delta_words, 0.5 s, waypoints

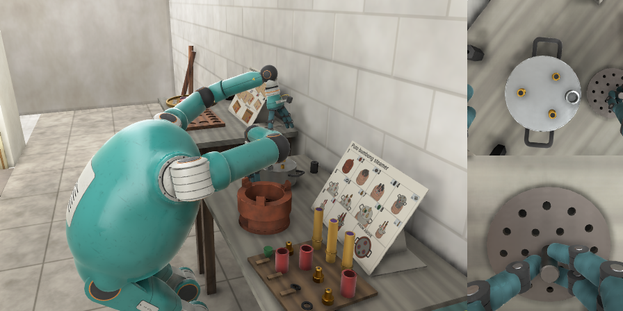R 68 732 1476, 0 100 -1, -34 1 94, 3, tips 0 -10 145, 12 10 146, -12 9 146. L 187 526 1621, 21 96 -17, -62 -1 -79, 126, tips 0 75 145, 12 -74 147, -12 -74 147. Base. Camera 769, -1 37 93, 100 2 0

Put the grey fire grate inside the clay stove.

R right 1 up 73 near 3 close 3t500524486i500482491m500484493 L right 0 B500500500
